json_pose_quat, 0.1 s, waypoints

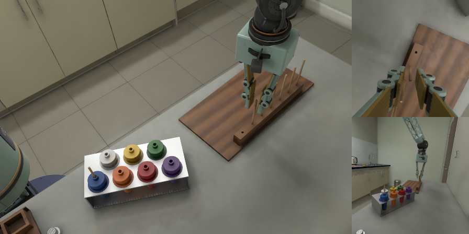R 697 -607 952, 0 0 -100, -18 98 0, 24. Base. Camera 174 -884 1633, 39 48 -79, 70 -71 -9
{"arm": {"position": [0.697, -0.607, 0.952], "rotation": [0.002, 0.088, -0.996, 0.000], "gripper": 0.024}, "base": [0.000, 0.000, 0.000]}

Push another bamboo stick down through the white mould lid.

{"arm": {"position": [0.697, -0.606, 0.949], "rotation": [0.000, 0.090, -0.996, 0.000]}}
